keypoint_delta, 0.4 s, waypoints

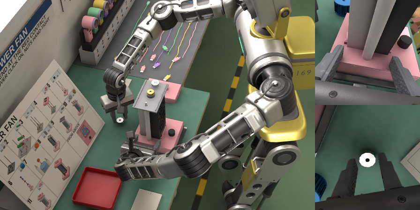R -195 1428 1230, -1 100 0, -90 -1 -44, 34. L -89 1399 1094, 29 41 86, 95 0 -32, 73. Base. Camera 1459, -3 74 67, 100 4 0

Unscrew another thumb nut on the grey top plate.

R505384499507500478496501523 L500503499501502500501502500
